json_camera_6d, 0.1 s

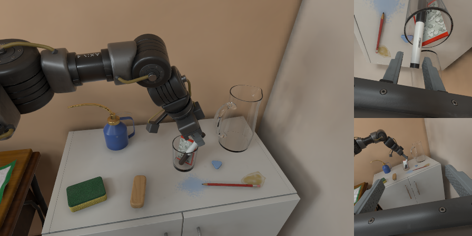R 100 344 -45, 11 -55 83, 99 15 -4, 110. L 60 52 650, 40 59 70, -21 -69 69, 36. Camera 572, 4 -79 -61
{"right": {"position": [0.100, 0.344, -0.045], "rotation": [0.100, -0.823, -0.559, 0.989, 0.146, -0.038], "gripper": 0.110}, "left": {"position": [0.060, 0.052, 0.650], "rotation": [-0.892, 0.426, 0.152, -0.211, -0.689, 0.693], "gripper": 0.036}}

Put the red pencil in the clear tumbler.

{"right": {"position": [0.100, 0.344, -0.045], "rotation": [0.100, -0.823, -0.559, 0.989, 0.145, -0.038], "gripper": 0.110}, "left": {"position": [0.059, 0.048, 0.646], "rotation": [-0.892, 0.425, 0.152, -0.211, -0.689, 0.693], "gripper": 0.036}}
